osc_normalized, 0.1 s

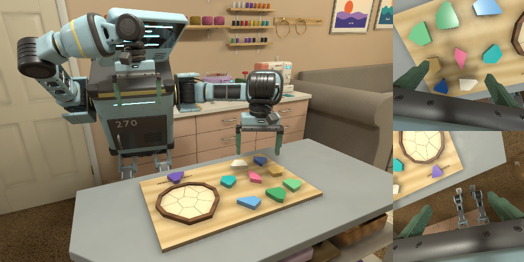R 430 34 1143, 0 0 -100, 0 -100 0, 110. L 545 387 980, 0 0 -100, -31 -95 0, 110. Camera 1156 67 1302, -92 18 -35, 21 98 -3

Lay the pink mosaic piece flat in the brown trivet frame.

[0.000, 0.000, 0.000, 0.000, 0.000, 0.000, -1.00, 0.000, 0.000, 0.000, 0.000, 0.000, 0.000, -0.27]
